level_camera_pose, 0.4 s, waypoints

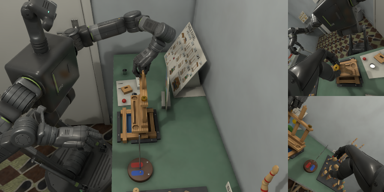R -183 711 473, 42 91 6, 90 -42 14, 46, tips 15 16 124, 24 77 125, 6 77 125, -10 40 66, -21 39 59. L -11 728 887, 1 100 0, 91 -1 41, 17, tips 14 -30 124, 24 -61 125, 6 -63 126, -10 -43 56, -22 -42 51. Base. Camera 1021, 0 71 71, 100 0 0
R454678368542591506590458514046t500500500i500500500m500500500r500500500l500500500 L497682472501600500591499541017t500500500i500500500m500500500r500500500l500500500 B500500500

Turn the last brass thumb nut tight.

L497682471501600500596499473001t500487496i499503499m500509497r500501500
